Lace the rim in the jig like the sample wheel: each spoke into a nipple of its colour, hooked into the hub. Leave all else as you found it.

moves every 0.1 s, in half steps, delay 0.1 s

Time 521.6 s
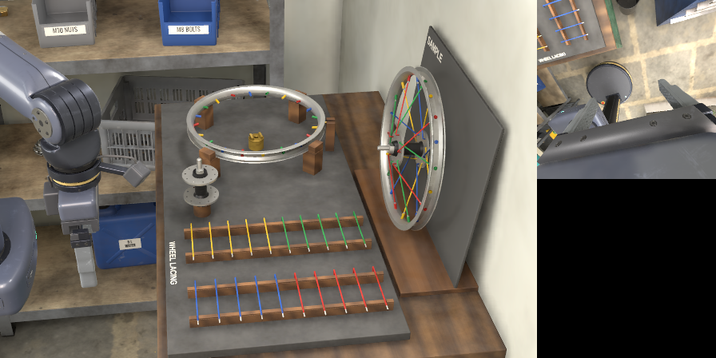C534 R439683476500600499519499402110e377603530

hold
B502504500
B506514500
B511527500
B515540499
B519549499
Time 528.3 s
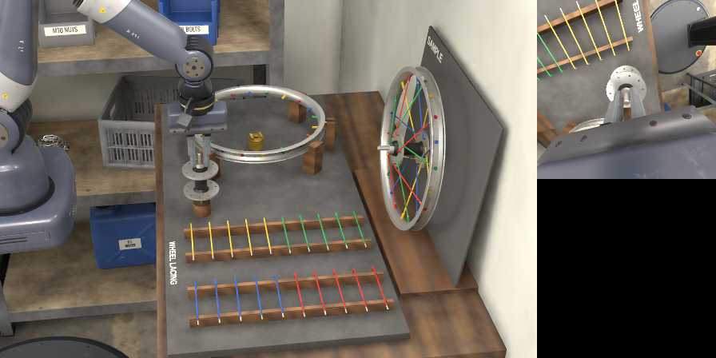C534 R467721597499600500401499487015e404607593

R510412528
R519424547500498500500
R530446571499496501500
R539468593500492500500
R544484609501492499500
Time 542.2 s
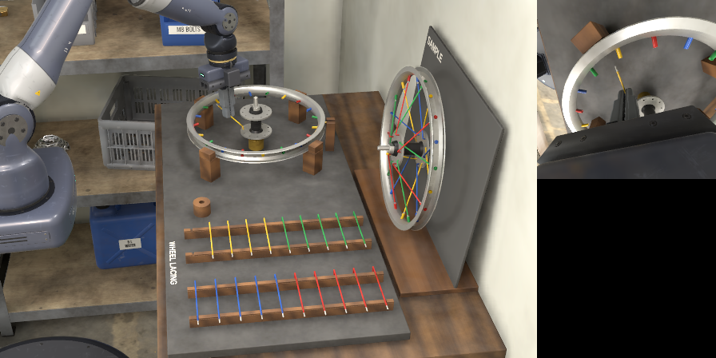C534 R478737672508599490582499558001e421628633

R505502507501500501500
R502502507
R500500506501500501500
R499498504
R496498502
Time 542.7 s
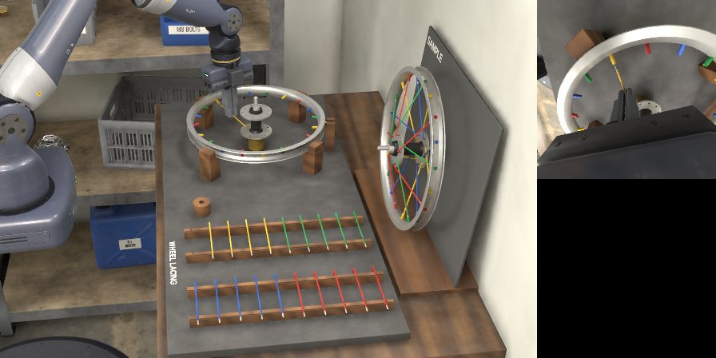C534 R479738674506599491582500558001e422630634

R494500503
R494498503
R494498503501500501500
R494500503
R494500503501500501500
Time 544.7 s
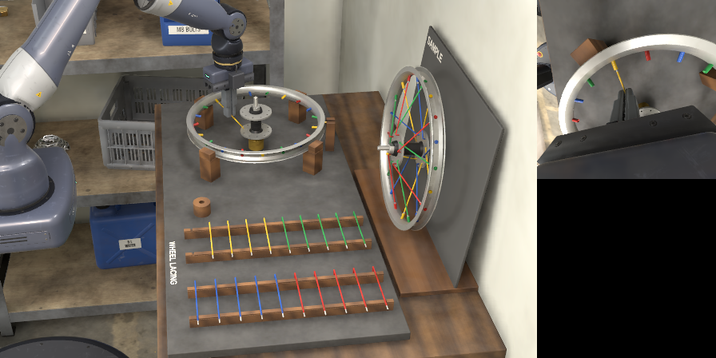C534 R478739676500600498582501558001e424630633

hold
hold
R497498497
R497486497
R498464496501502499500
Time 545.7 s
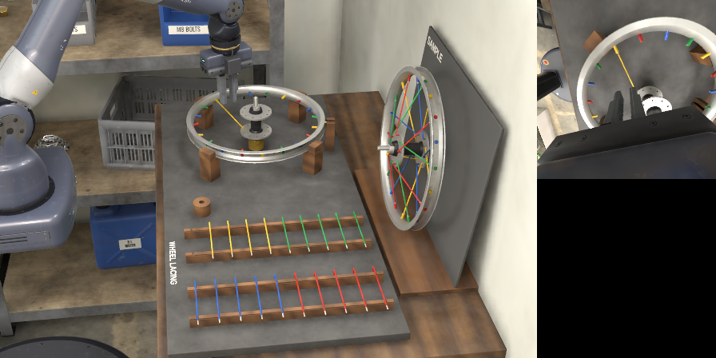C534 R478725669503600500590498543014e418622625

R496486398511588494500
R495500403513590495500
R495506405513594495500
R497510410514594497500
R497514412515592498500
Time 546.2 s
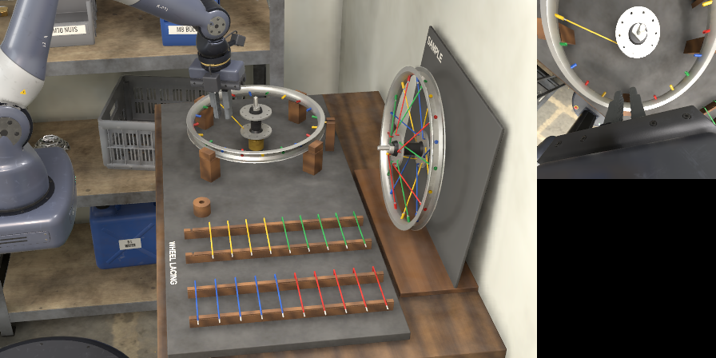C534 R477722642510599506593493463014e410612610

R497516415517592499500
R497516415520592499500
R497518415521590501500
R497518415523590502500
R497520415524590503500
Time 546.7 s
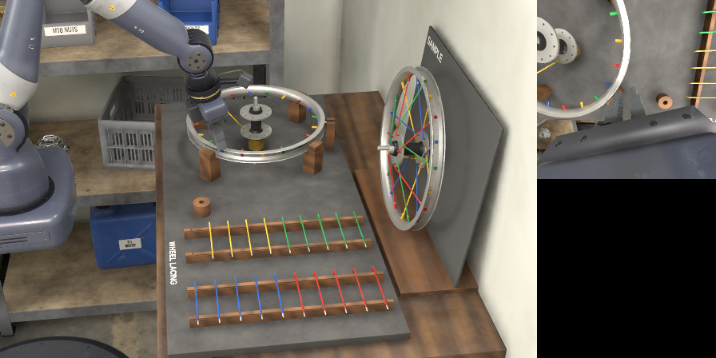C534 R476727617519597512522507403014e407608597

R497520415526588505500
R498520414527588506500
R497522410529588507500
R497522407529586507500
R496522401531586507500
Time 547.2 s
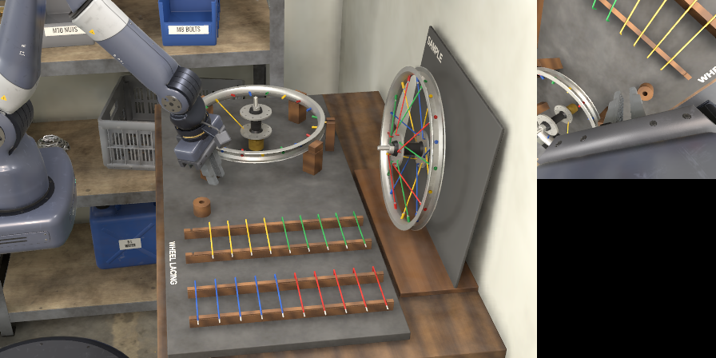C534 R475733592527595518443531424014e409610586

R498524402530580509500
R497526407527570509500
R499526425521554506500
R499530448513534504500
R499524472506516503500
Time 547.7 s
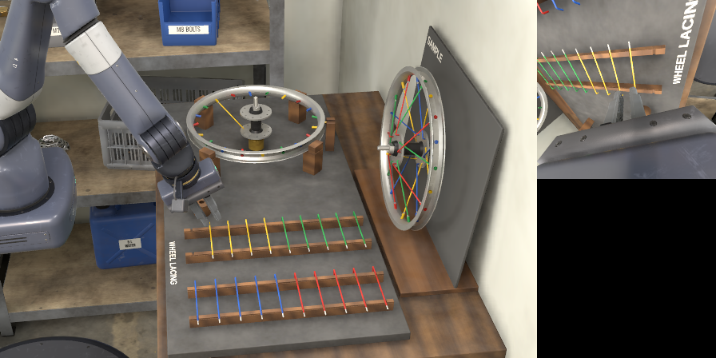C534 R474739570533592522409537480014e413613574

R498512490501506501500
hold
hold
hold
hold
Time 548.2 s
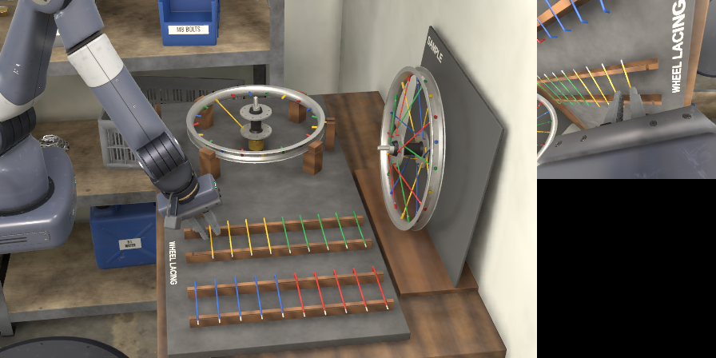C534 R474743566533592522408537488014e416615571

hold
R497500503
hold
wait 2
R500512500
R500524500
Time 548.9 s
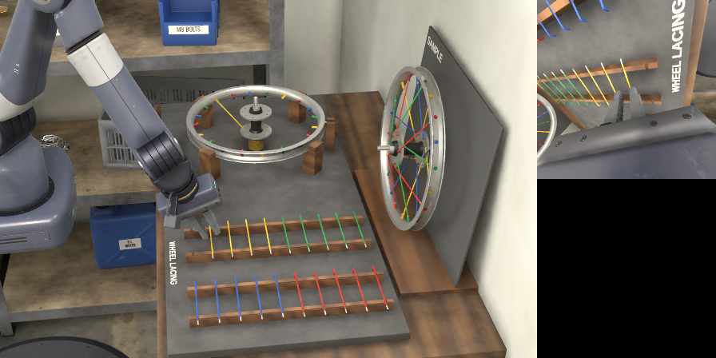C534 R474743567533592522408537488014e416615571

R500526500499500501500
R499520501
hold
R499502499
hold
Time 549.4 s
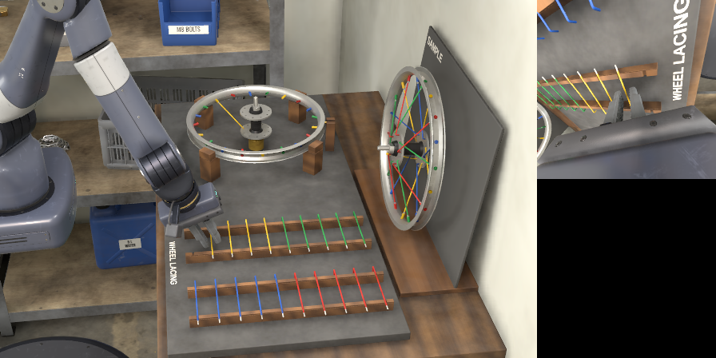C534 R474748567533592521407536488014e420618570

R499500501501500501500
hold
hold
R499498499500498500486
hold
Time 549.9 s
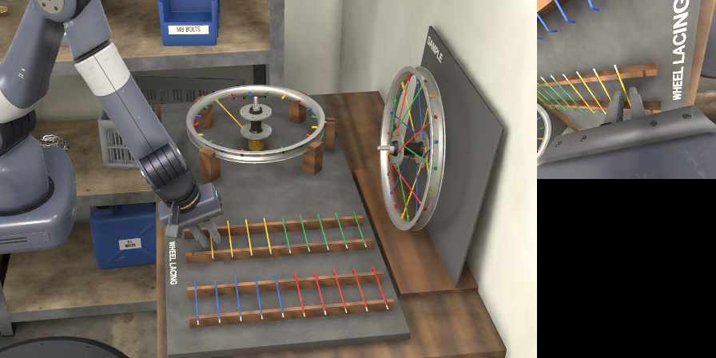C534 R474748567532592522407535487014e420618569

hold
R500500500
R500496500
R499478501499500499500
R499456504497496497500
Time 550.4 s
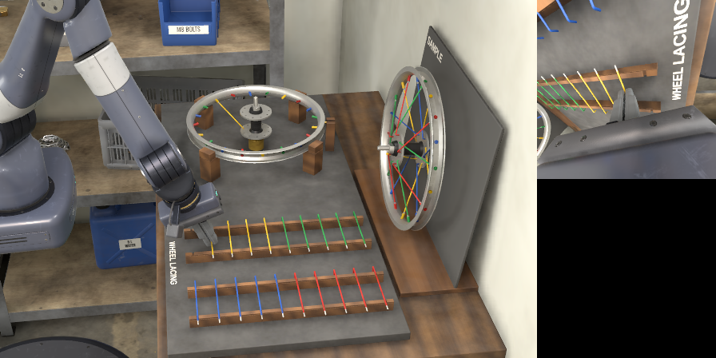C534 R474748567532592522407535487001e420618569

R501446517490482496500
R501448531484464494500
R502458545474444490500
R503468552468430487500
R506476555464422486500
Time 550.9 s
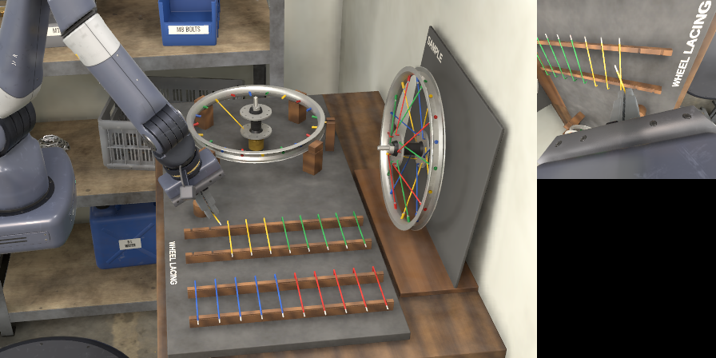C534 R475734576531593517424536445001e409610580

R505480554463418487500
R503484552463416490500
R503486549463414490500
R503488547463414493500
R503488544464416494500
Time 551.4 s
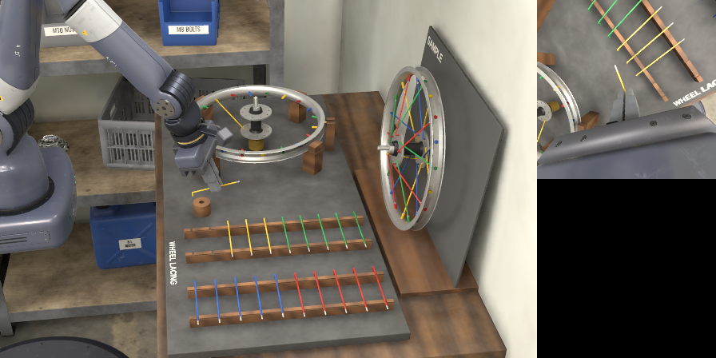C534 R476730589531595509485514402001e406608588

R504490542463416496500
R504490542465416497500
R503490544465414500500
R503490544465414500500
R504492542465416503500
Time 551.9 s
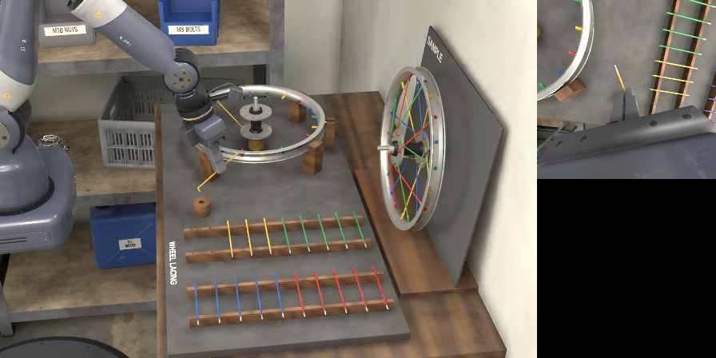C534 R477727601529596500561481423001e405607594

R503492541465416506500
R503492541465414506500
R504492542466414507500
R504494542466416510500
R504494542465414511500
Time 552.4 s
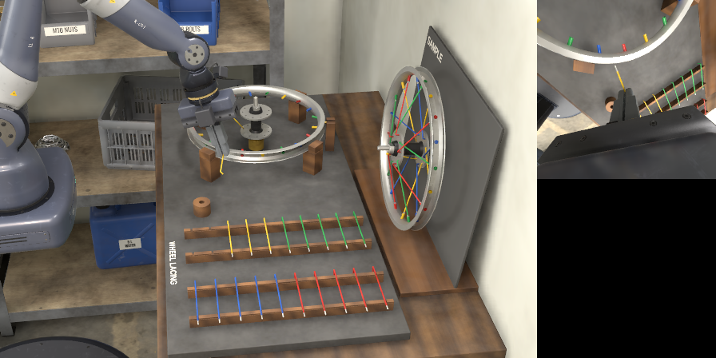C534 R479725615528596489596473509001e406609602

R502494542467414513500
R503494544468416514500
R505496545467414515500
R503500547467414518500
R505500548468416520500
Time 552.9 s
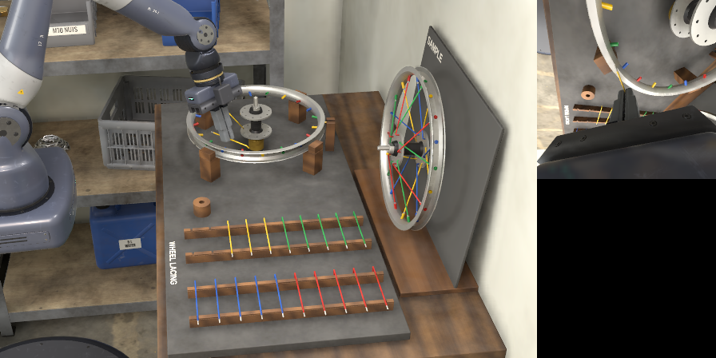C534 R480725626526595481565497576001e408611609

R505502551468416522500
R506508552468418522500
R505516554471424522500
R503524547477436519500
R504532537481450515500
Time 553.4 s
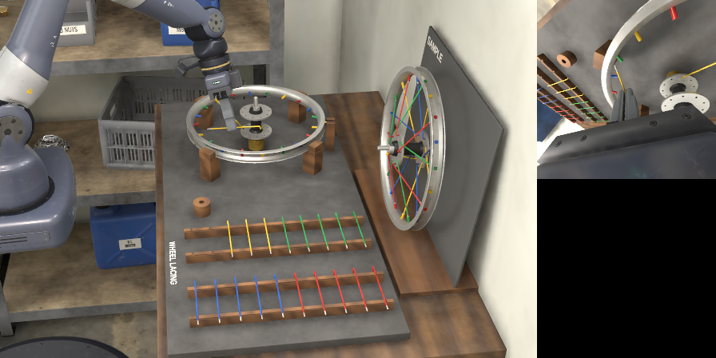C534 R482727641524593472494530595001e414616619

R501536523489468509500
R499536513495484506500
R500520503499494501500
R500506500
hold
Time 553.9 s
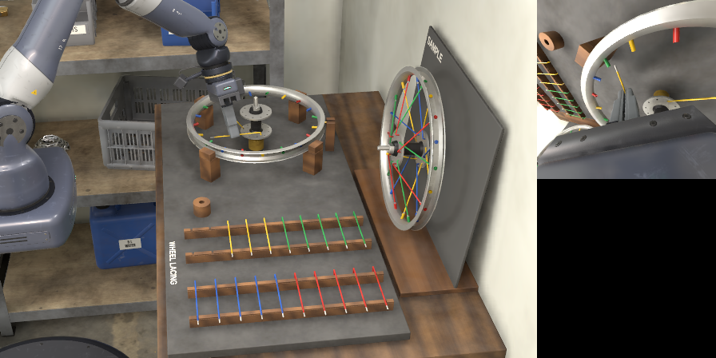C534 R482735646525592470472537589001e418622626

hold
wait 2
R498498496
R500498494
hold
hold
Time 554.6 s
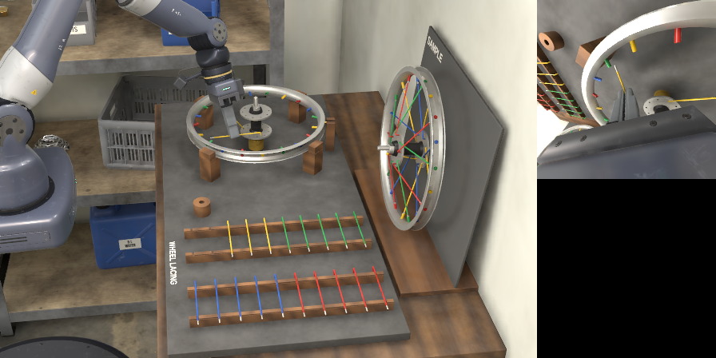C534 R482735645525592470472536589001e418622626

hold
R497500500
R496500504499500501500
R495502506
R495502506
R495502506499500499500
R496500507
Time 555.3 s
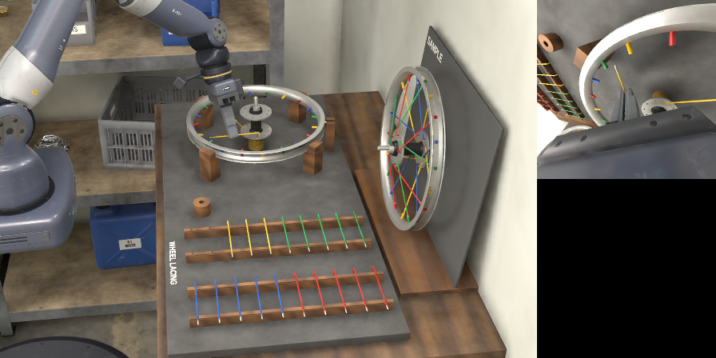C534 R482736646524592469472537589001e419623627

R495500509497500500500
R495502506
R495502506499500501500
R495502506
R493502507497498500500
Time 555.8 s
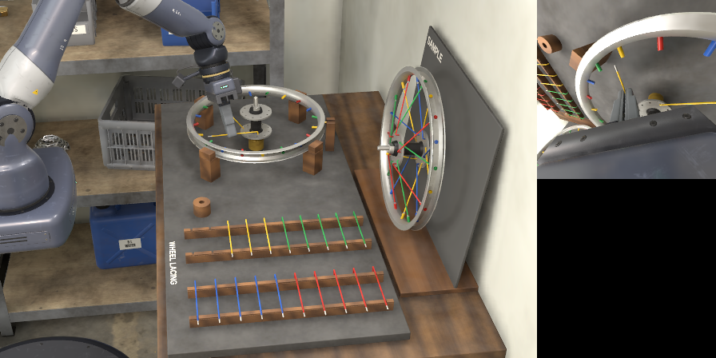C534 R481736649524591467472539588001e419624629

R493502507
R493502505497500500500
R494500503497500500500
R494500503496500502500
R493500502496500502500
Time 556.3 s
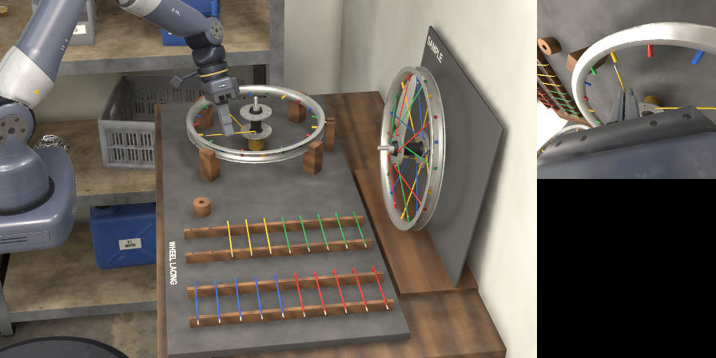C534 R479737651524591465471541586001e418625632

R492500500496500502500
R491500497
R493500496
R494498495
R493498496
